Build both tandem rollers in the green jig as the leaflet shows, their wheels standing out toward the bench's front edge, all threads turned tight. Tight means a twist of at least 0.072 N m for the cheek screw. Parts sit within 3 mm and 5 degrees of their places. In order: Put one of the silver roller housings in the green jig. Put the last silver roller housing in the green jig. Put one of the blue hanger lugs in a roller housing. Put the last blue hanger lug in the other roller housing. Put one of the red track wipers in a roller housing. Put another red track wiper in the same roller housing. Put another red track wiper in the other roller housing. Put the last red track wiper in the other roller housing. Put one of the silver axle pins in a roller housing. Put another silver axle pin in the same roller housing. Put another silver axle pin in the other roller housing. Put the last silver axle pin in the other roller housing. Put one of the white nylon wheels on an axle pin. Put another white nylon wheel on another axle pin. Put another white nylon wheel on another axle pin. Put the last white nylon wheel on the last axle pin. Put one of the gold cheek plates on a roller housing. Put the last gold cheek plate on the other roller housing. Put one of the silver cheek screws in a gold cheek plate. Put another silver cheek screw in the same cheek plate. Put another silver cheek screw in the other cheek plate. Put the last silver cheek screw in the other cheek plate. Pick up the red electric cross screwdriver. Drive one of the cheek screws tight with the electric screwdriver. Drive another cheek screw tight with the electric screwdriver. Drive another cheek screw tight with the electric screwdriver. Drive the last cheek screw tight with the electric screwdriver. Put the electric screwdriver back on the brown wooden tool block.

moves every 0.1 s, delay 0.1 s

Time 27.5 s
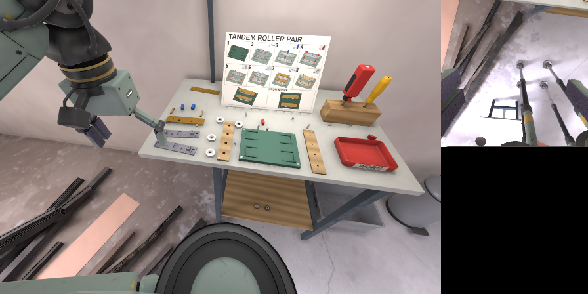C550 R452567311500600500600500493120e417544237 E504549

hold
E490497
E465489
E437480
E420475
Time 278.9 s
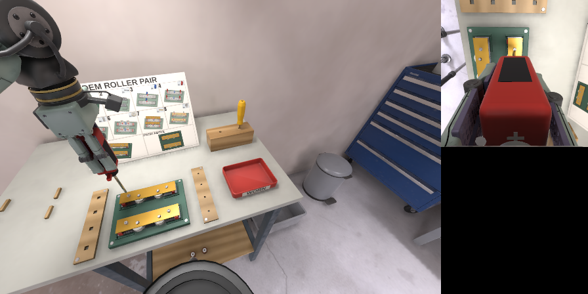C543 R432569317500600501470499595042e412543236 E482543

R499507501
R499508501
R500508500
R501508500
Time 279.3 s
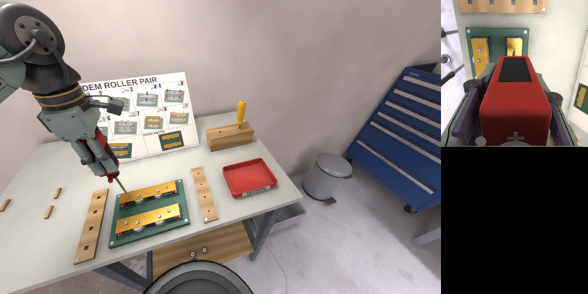C543 R432572318500600501469499595042e411544236 E482543

R500509500
R500507500
hold
hold
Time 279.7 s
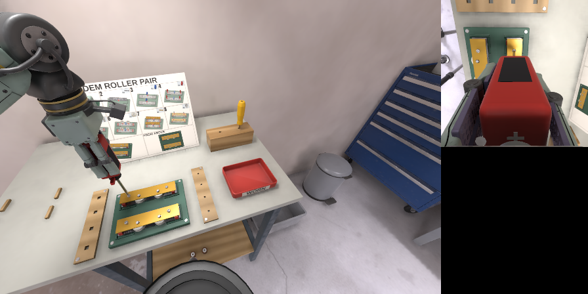C543 R432574318500600501469499595042e410546236 E482543

hold
hold
hold
R499507500
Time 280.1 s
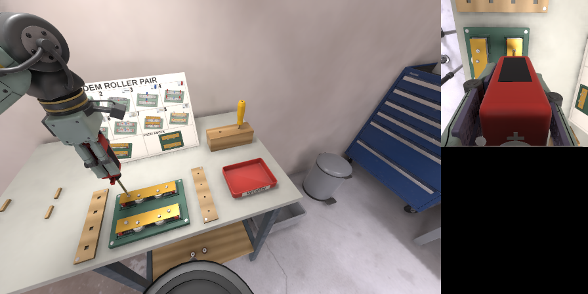C543 R432574318500600501469499595042e410546236 E482543

hold
hold
R500507501
hold
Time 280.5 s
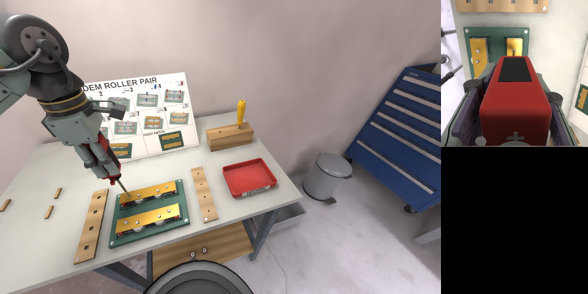C543 R432574318500600501469499595042e410546236 E482543

hold
R499507500
hold
hold
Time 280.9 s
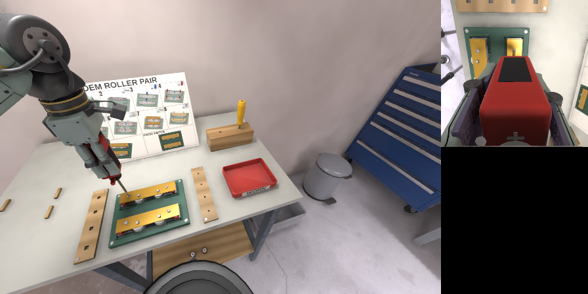C543 R432574318500600501469499595042e410546236 E482543

hold
R500507500
hold
hold
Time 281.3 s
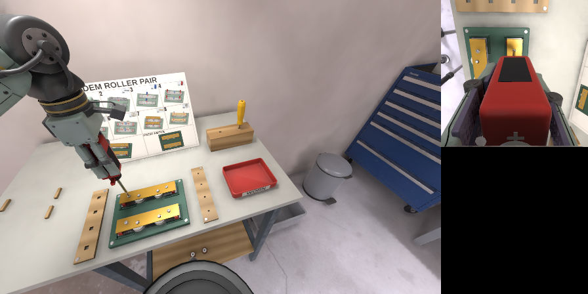C543 R432574318500600501469499595042e410546236 E482543

hold
hold
hold
hold
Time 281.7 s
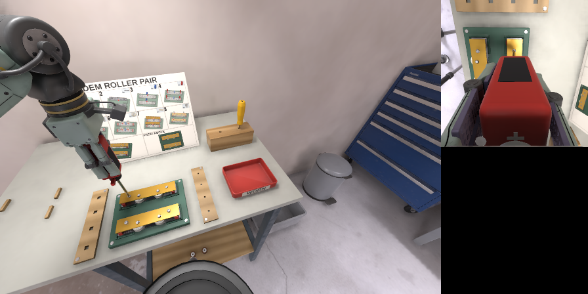C543 R432574318500600501469499595042e410546236 E482543

R500507501
hold
hold
R499506500
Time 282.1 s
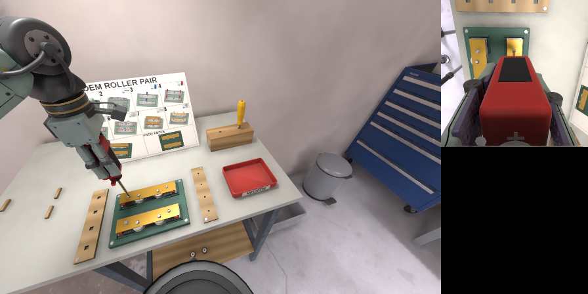C543 R432575318500600501469499595042e410546236 E482543

hold
hold
hold
R500507500
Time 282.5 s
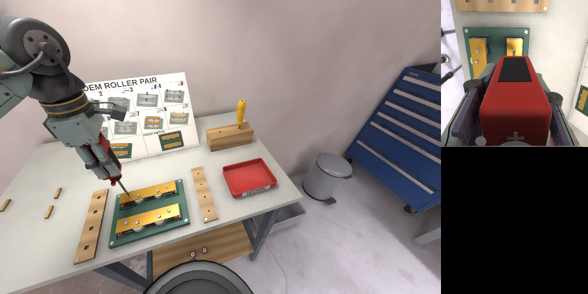C543 R432575318500600501469499595042e410546236 E482543

hold
hold
hold
hold
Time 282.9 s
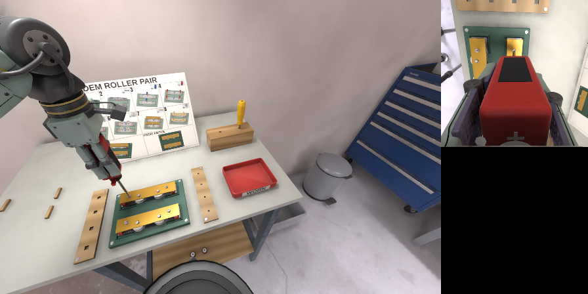C543 R432575318500600501467499595042e410546236 E482543

R500505501499497500500
R500503501499492500500
R500501501500491500500
R500500500500492500500
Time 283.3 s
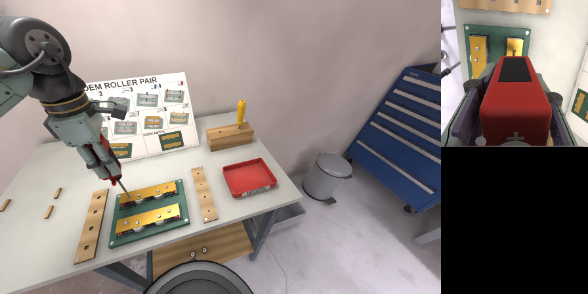C543 R432574318500600501462499592042e411545235 E482543

R500499500
R500497500
R500494500
R501491498
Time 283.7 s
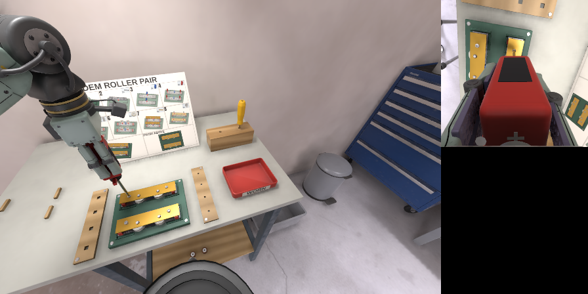C543 R432574318500600501455499589042e412544235 E482543

R504489487500503500500
R508487474500506500500e504498480
R512488461500508500500e506500468
R515491456500509500500e513495458
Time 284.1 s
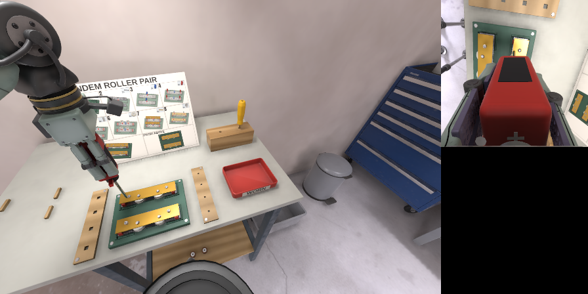C543 R434570312500600501459499591042e412543231 E482543

R512497464499508500500e512497464
R508501476499506499500e507501478
R504502489499503499500
hold
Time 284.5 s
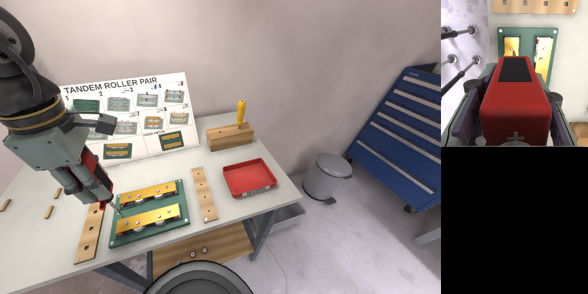C543 R438569298500600501470499595042e416543217 E482543

R500500500
hold
hold
R499503500
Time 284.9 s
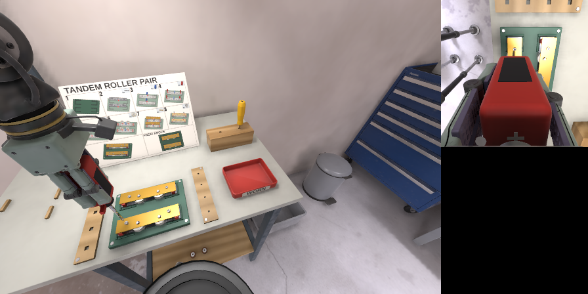C543 R439569297500600501470499595042e416544216 E482543

R499507501
R499509501
R500509501
R500509500
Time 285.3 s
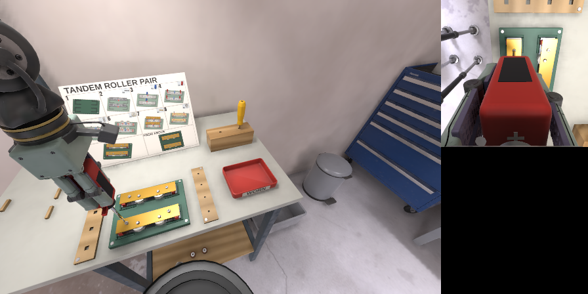C543 R438572297500600501470499595042e416545216 E482543

R500508500
R500507500
hold
hold
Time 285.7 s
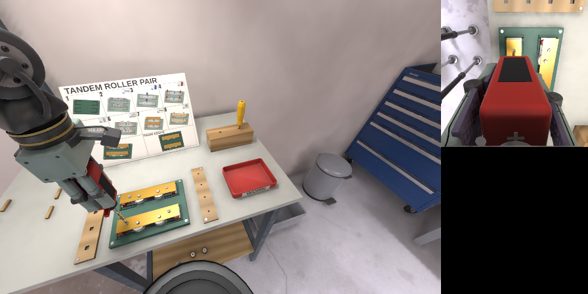C543 R438574298500600501470499595042e415546216 E482543

R499508500
hold
hold
hold
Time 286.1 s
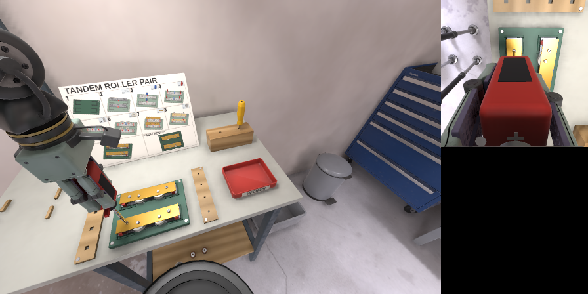C543 R438574298500600501470499595042e415546216 E482543

hold
hold
hold
hold
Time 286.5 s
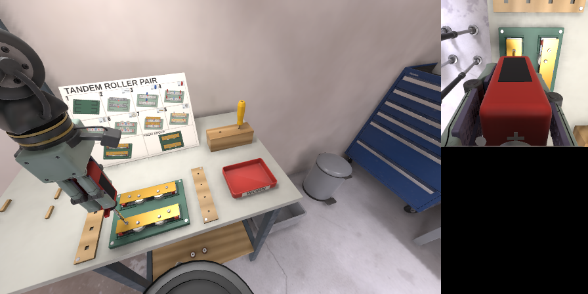C543 R438574298500600501470499595042e415546216 E482543

hold
R500507500
hold
R499507500
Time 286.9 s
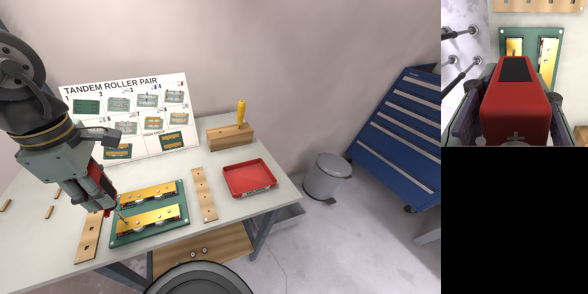C543 R438574298500600501470499595042e415546216 E482543

R499507500
hold
hold
hold
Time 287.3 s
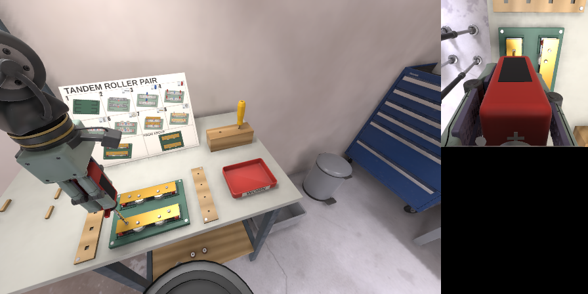C543 R438574298500600501470499595042e415546216 E482543

R499507500
hold
hold
R500507500
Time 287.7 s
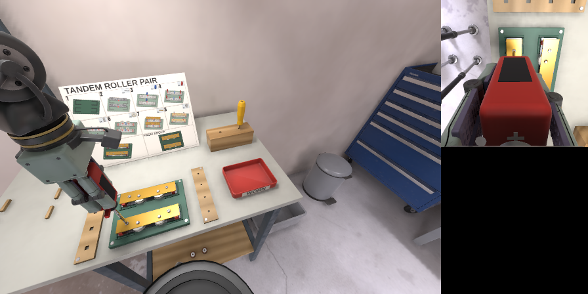C543 R438575298500600501470499595042e415547216 E482543

hold
hold
hold
hold
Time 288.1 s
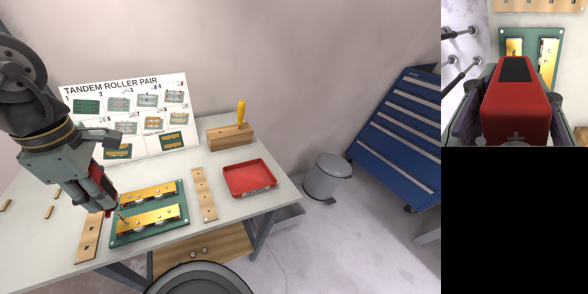C543 R438575298500600501470499595042e415547216 E482543

hold
R499507500
hold
hold
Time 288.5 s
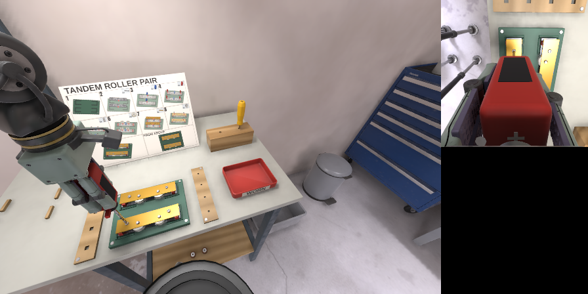C543 R438575298500600501469499595042e415547216 E482543

hold
R500507500
hold
hold
R500505500500497500500
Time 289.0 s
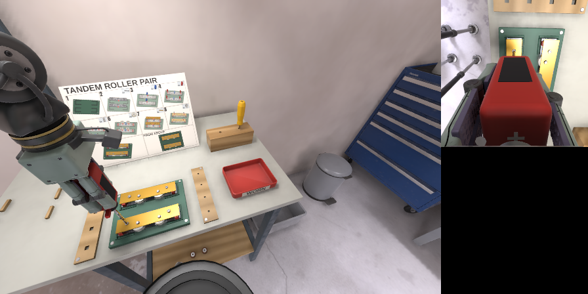C543 R438575298500600501468499595042e415546216 E482543

R500503501500492500500
R500502501499491500500
R499501500500492500500
R499500500500495500500
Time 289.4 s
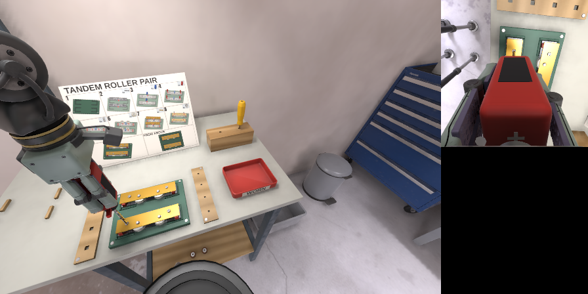C543 R438575298500600501460499592042e416544215 E482543

R500498500500498500500
R500495500
R502491500
R511489503500502500500
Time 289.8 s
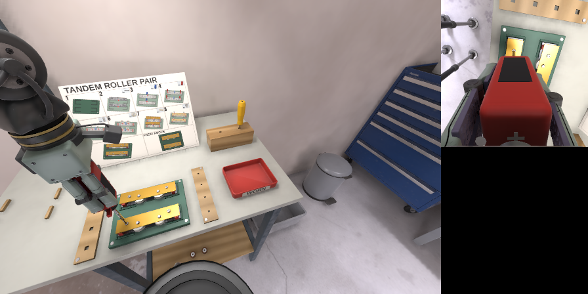C543 R438574298500600501456499590042e417543215 E482543

R522488507500504500500e496496517
R533490510500505500500e493497527
R541493512500506500500e491497534
R543495513500507500500e492495538
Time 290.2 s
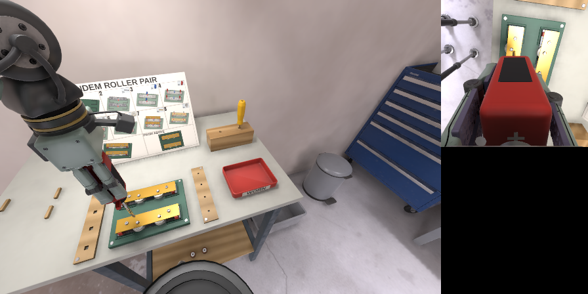C543 R447569300500600501460499592042e416541221 E482543

R542496512500507500500e492498541
R530500509500505500500e495500531
R518503505500503499500
R508502502500502499500
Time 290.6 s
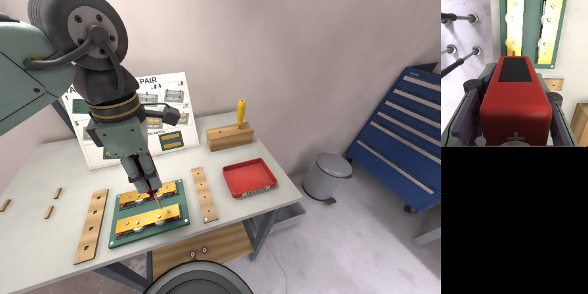C543 R463568305499600501469499595042e413540236 E482543

hold
hold
hold
R499503501
R499507501
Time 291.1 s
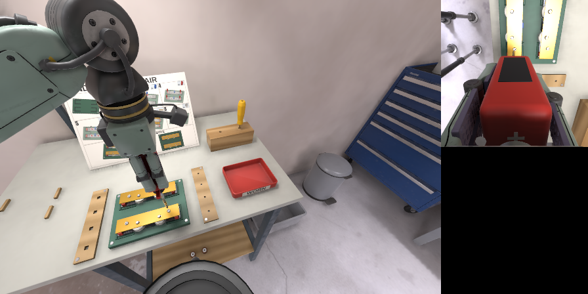C543 R465569305500600501470499595042e413540238 E482543

R499508501
R500508500
R500509500
R500509500
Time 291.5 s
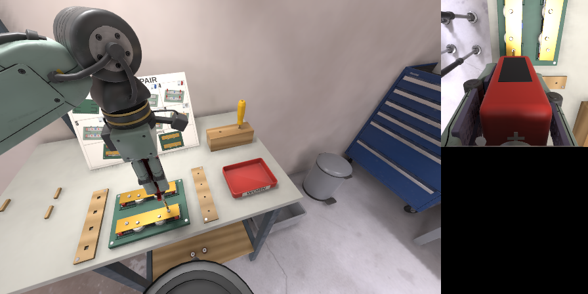C543 R465573306500600501470499595042e412541238 E482543

R500507500
hold
hold
hold
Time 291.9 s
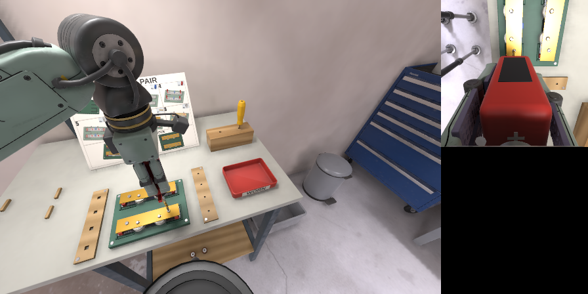C543 R465573306500600501470499595042e412542238 E482543

hold
hold
R499507500
hold
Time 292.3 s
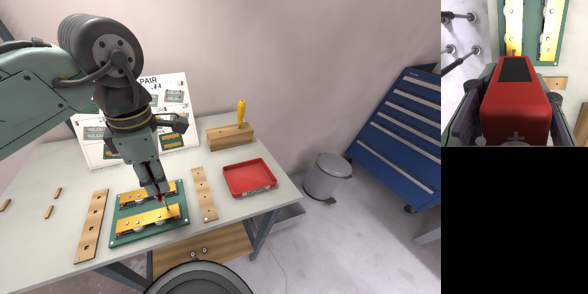C543 R465574306500600501470499595042e412542238 E482543

R500507500
hold
R500507501
hold
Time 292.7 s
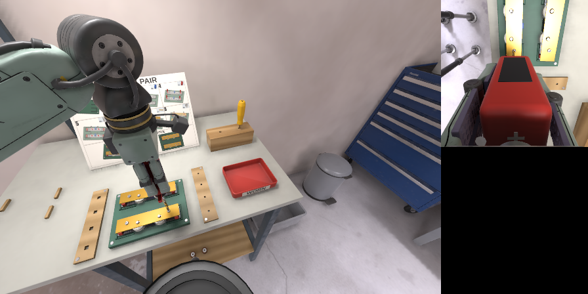C543 R465574306500600501470499595042e412542238 E482543

hold
R500507500
hold
hold
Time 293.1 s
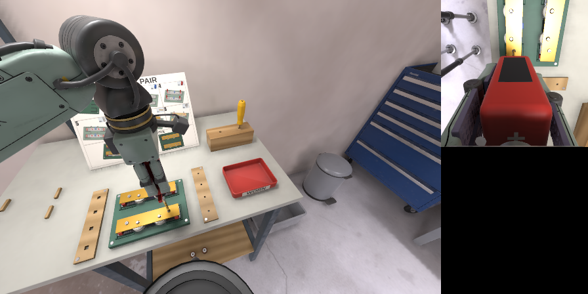C543 R465574306500600501470499595042e412542238 E482543

hold
hold
hold
R499507500
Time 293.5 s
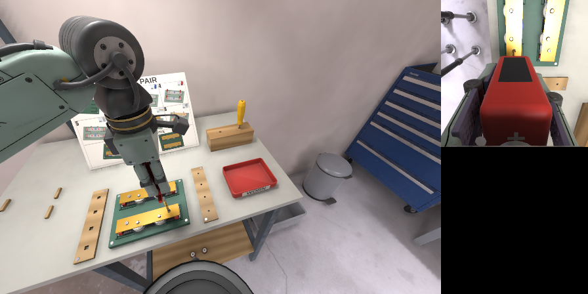C543 R465574306500600501470499595042e412542238 E482543

hold
hold
hold
R500507501
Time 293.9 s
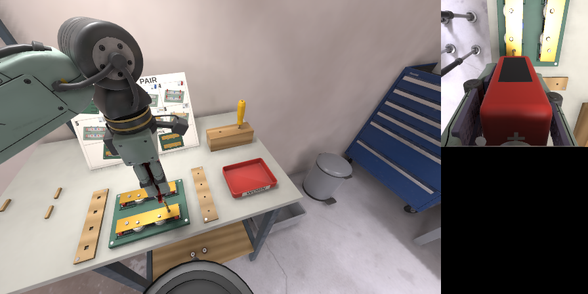C543 R464574306500600501470499595042e412542238 E482543

hold
hold
hold
hold
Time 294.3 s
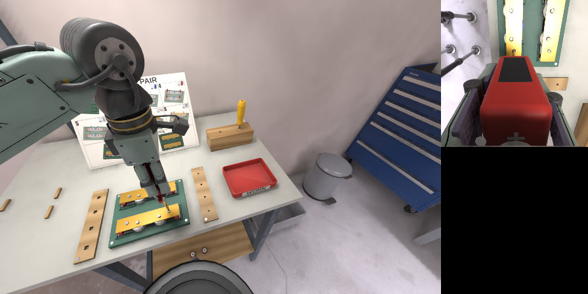C543 R465574306500600501470499595042e412542238 E482543

hold
R500507500
hold
hold
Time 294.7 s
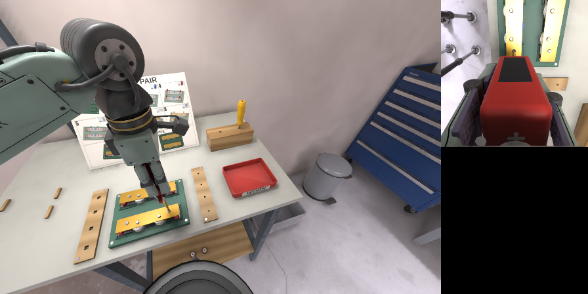C543 R465575306500600501470499595042e412542238 E482543

hold
hold
hold
hold
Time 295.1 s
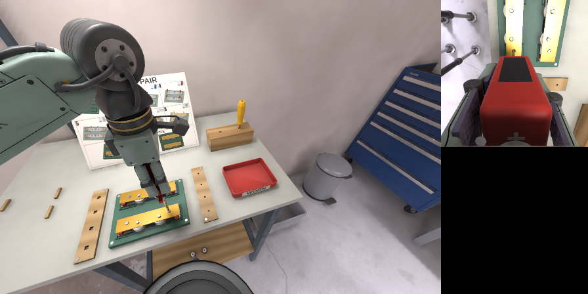C543 R465575306500600501469499595042e412542238 E482543

hold
hold
hold
hold
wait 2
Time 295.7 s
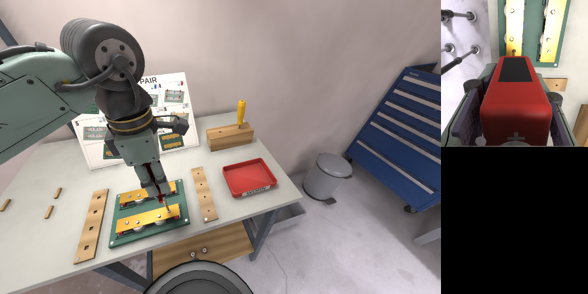C543 R465575306500600501468499595042e412542238 E482543

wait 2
R499505500500497500500
R499503501500492500500
R499502501500490500500
R500501501500492500500
R500499500500495500500e500499500
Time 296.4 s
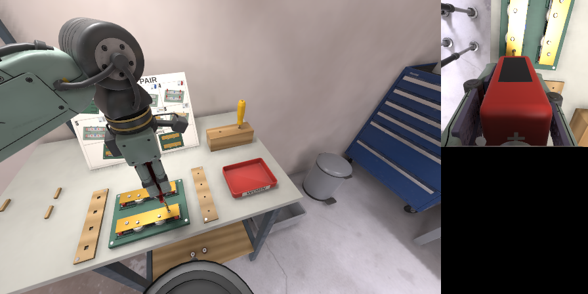C543 R464574306500600501460499591042e413540236 E482543

R500497500e497504504
R500494500e498503505
R501492502
R506489512
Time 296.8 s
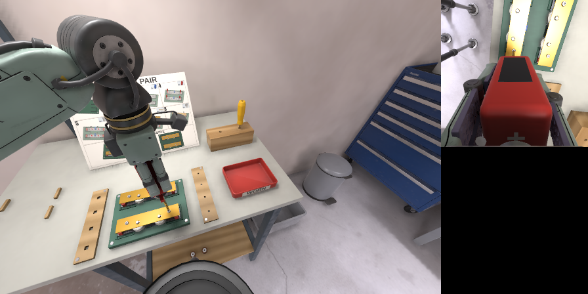C543 R465573306500600501456499590042e413541237 E482543

R511488525500501500500e503489532
R517490538500502501500e505487545
R520494545501503501500
R521495547501503500500
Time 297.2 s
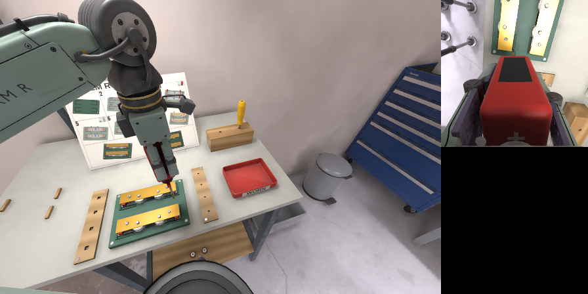C543 R469570316500600500457500590042e414537249 E482543

R521494547501503500500
R521495548501503500500
R522494549e518498550
R522494548501502500500e518506552
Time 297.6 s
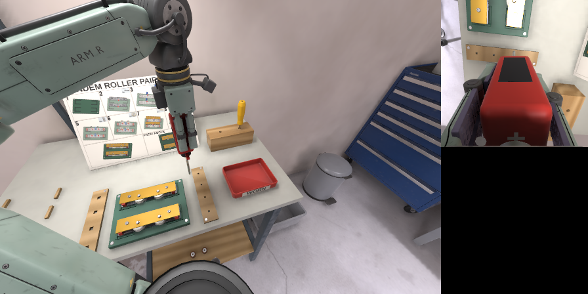C543 R478567336500600500461500592042e422530269 E482543

R522495549501503500500
R521496548501503500500
R522494548501503500500
R522494549502503500500
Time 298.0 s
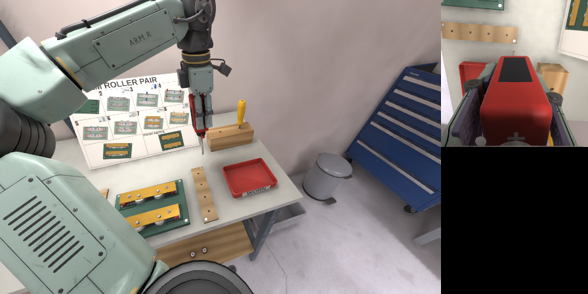C543 R487565356500600500464500593042e431531290 E482543

R521495548502503500500
R521495548501503500500
R520495546
R515499535501502500500e531502523
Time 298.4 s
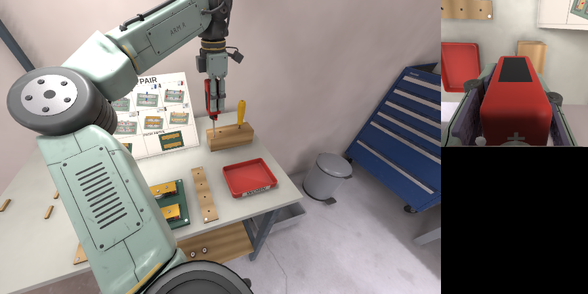C543 R496563376500600500468500595042e446533307 E482543

R510502523
R504502510
R501500503
R499499500
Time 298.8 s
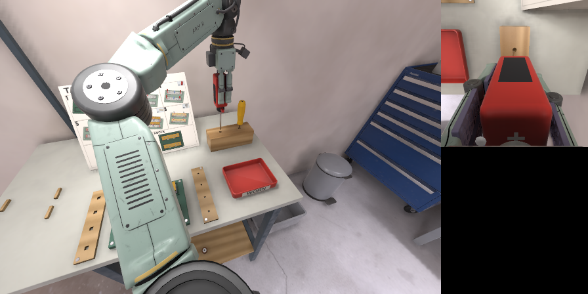C543 R501564387500600501470499595042e456534314 E482543

hold
hold
R499501500
R499504500
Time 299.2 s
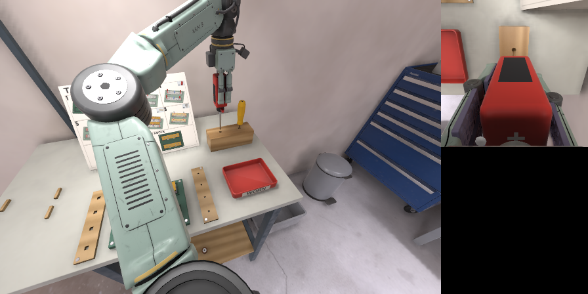C543 R501564387500600501470499595042e456534314 E482543

R499508500
R500513500
R500519500
R500524499
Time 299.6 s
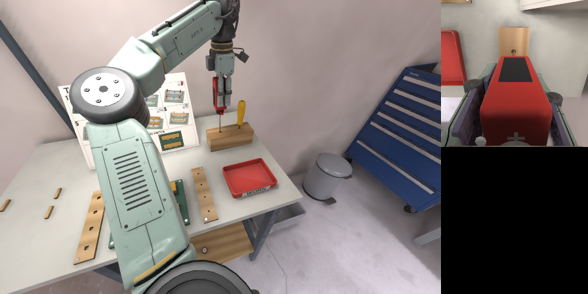C543 R501568387500600501470499595042e454536314 E482543

R500526500e491509499
R500525500e492508500
R500520500e494507500
R500514500
